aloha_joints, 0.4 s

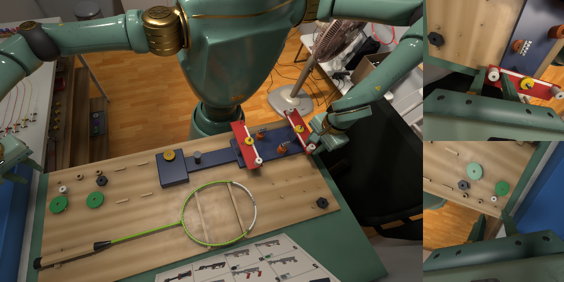R joints 103 107 -90 80 -127 112 -93, 270 -701 184, 0 1 -100, 50 -87 -1, 35. L joints 122 28 -127 110 119 -69 1, 460 139 121, 0 0 -100, -100 1 0, 35. Torso joints 268. Base. Camera 631 -325 733, -45 21 -87, 37 93 3
[2.125, 0.497, -2.224, 1.925, 2.079, -1.208, 0.026, 0.32, 1.796, 1.862, -1.574, 1.401, -2.221, 1.960, -1.624, 0.32, 0.268, 0.000, 0.000, 0.000]

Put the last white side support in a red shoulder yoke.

[2.193, 0.502, -2.169, 1.757, 2.295, -1.365, -0.126, 0.32, 1.930, 1.863, -1.846, 1.392, -2.132, 1.753, -1.055, 0.32, 0.267, 0.000, 0.000, 0.000]
